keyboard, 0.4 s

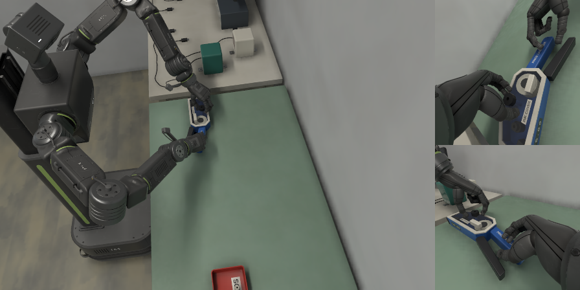R -150 1035 804, -18 77 62, 94 -6 35, 23, tips 13 22 105, 20 57 105, 5 57 105, -8 33 56, -18 33 50. L -127 1029 955, -1 100 1, -87 -2 50, 36, tips 13 -15 105, 20 -64 105, 5 -64 105, -8 -34 55, -18 -33 49. Base. Camera 1080, -5 80 60, 100 6 0

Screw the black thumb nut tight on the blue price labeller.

R> z3 L> d1 r1 q37 x1
